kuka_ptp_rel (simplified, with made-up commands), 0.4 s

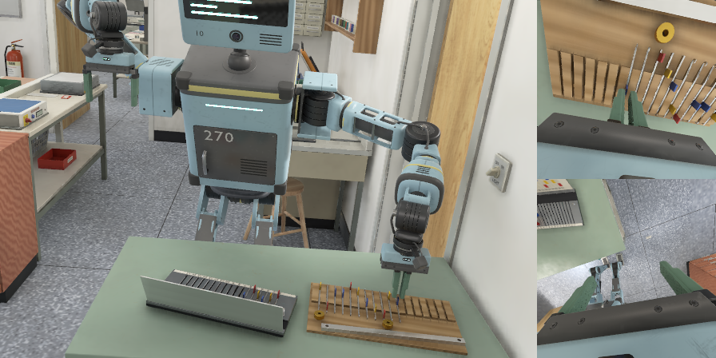R joints 19 134 33 117 137 -86 41, 365 -293 1171, 0 0 -100, 0 -100 0, 110. L joints 106 65 -99 80 -92 70 14, 512 494 790, 0 1 -100, -3 -100 -1, 8. Torso joints 408. Base. Camera 1640 227 1477, -93 -7 -35, -10 99 8

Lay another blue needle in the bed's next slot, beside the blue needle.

L: PTP_REL {A1 -1.53, A2 -0.96, A3 -0.13, A4 -1.60, A5 0.02, A6 -1.55, A7 -0.55}
L: GRIP(9.0)
